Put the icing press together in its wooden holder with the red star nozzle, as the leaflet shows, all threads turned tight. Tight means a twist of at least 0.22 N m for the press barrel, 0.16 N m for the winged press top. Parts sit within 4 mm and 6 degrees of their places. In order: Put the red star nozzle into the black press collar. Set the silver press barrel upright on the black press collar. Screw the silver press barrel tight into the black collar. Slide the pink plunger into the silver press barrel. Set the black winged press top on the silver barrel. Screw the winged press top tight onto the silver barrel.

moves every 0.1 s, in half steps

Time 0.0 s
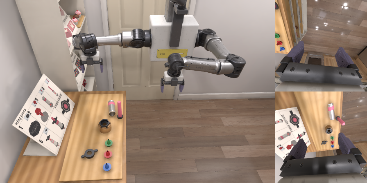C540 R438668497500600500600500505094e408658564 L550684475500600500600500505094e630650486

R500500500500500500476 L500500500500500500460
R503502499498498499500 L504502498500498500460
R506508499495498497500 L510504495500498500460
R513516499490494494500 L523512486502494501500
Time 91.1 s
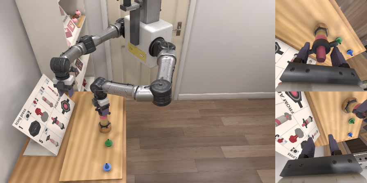C540 R406685463499599490600500491042e421654546 L453714461500600500559500419063e531658439

L500498500500386500500e500500500
L500500500500386500500
L500500500500386500500e503500499
L500500500500386500500
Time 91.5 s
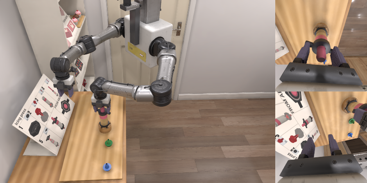C540 R406685463499599490600500491042e421654546 L453713461500600500600500499063e530658439

Re501500498 L500500500500386500500e503498499
L500502500500394500500
L500500500500404500500
L500508500500422500500
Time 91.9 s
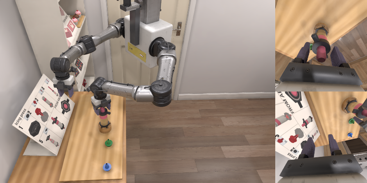C540 R406685463499599490600500491042e421654546 L453713461500600500574500567063e530658439

L500524500500444500500
L500528500500466500500e500508500
L500516500
L500504500499496502500
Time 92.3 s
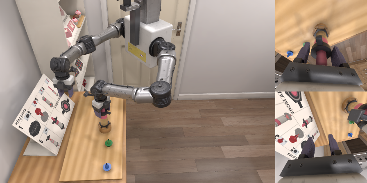C540 R406685463499599490600500491042e421654546 L453718461501600500559500581063e530660439

hold
hold
hold
L500500500500500500486
hold
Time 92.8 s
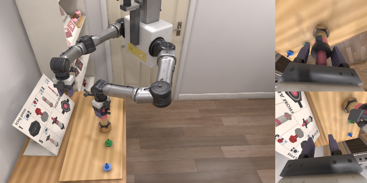C540 R406685463499599490600500491042e421654546 L453718461500600500558500581063e530660439

hold
hold
hold
hold
L500500500500518500500
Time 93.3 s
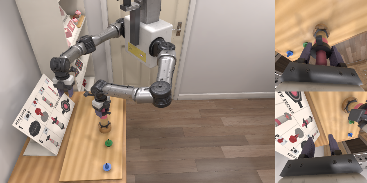C540 R406685463499599490600500491042e421654546 L453718461500600500558500581053e531660439

L500500500500550500500
L500500500500578500500
L500500500500598500500e497496501
L500500500500606500500
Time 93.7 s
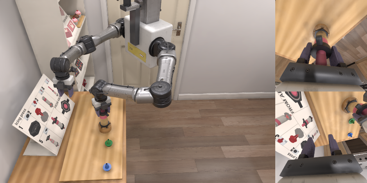C540 R406685463499599490600500491042e421654546 L453718461500600500591500542053e531660439

L500500500500608500500
L500500500500610500500e497496501
L500500500500610500500
L498500499500610500500
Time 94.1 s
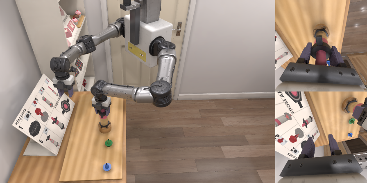C540 R406685463499599490600500491042e421654546 L453718461500600500597500475053e530659439

L498500499500610500500e498492499
L500500500500608500500
L500500500500608500500
L500500500500610500500
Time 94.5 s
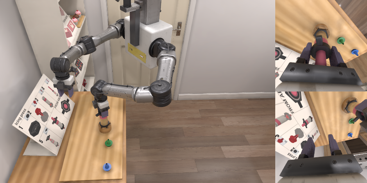C540 R406685463499599490600500491042e421655546 L453718461500600500550500413053e530659439

L500500500500610500500e500494500
L500500500499610502500
L500500500499608502500
L500500500500610500500e500498500
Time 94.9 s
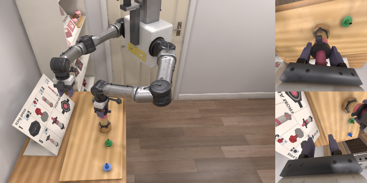C540 R406685463499599490600500491042e421654546 L453718461500600500472500404053e530658439

L498500499500610500500
L498500499500610500500
Re499500502 L500500500500610500500e498494499
L500500500499610502500
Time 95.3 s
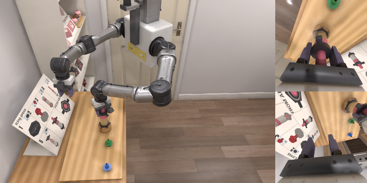C540 R406685463499599490600500491042e421654546 L453718461500600500408500462053e530658439

L500500500499610502500
L500500500499608502500
L500500500500608500500e498492499
L498500499500604500500
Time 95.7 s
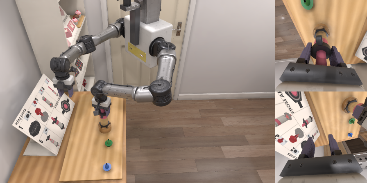C540 R406685463499599490600500491042e421654546 L453718461500600500408500539053e530657439

L500500500500594500500
L500500500499568502500
L500500500499534502500
hold
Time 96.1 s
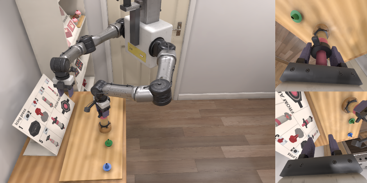C540 R406685463499599490600500491042e421654546 L453718461500600500435500576054e530657439

hold
L500498500501502498512
hold
L500496500500502500500
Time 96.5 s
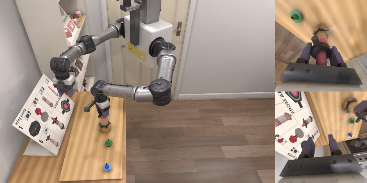C540 R406685463499599490600500491042e421654546 L453718461500600500436500577053e530657439

L500494500
L500492500
L500490500
L500474500
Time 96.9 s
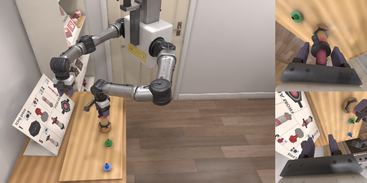C540 R406685463499599490600500491042e421654546 L453717461500600500437500578065e530656439

L500458500
L504442500
L512434500e514464500
L525430501
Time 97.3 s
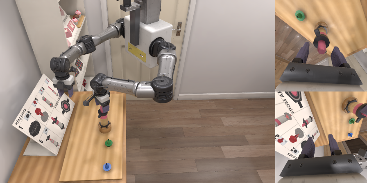C540 R406685463499599490600500491042e421654546 L454705461500600500437500578065e532651439

L538432503
L548440502
L550448503
L541464502
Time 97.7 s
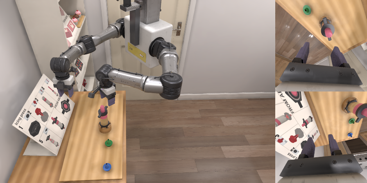C540 R406685463499599490600500491042e421654546 L462694462500600500437500578065e541646438

L525478501
L511490502
hold
hold
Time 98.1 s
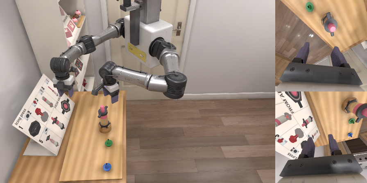C540 R406685463499599490600500491042e421654546 L466689462500600500437500578065e545645438

hold
hold
hold
hold
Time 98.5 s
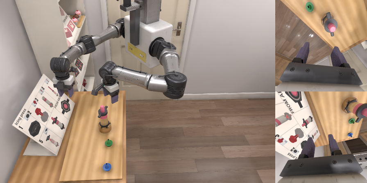C540 R406685463499599490600500491042e421654546 L466689462500600500437500578065e545645438

hold
hold
hold
hold
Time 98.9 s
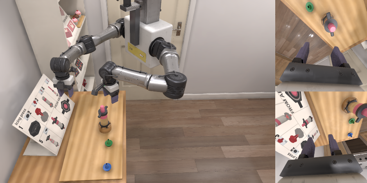C540 R406685463499599490600500491042e421654546 L466689462500600500437500578065e545645438

done
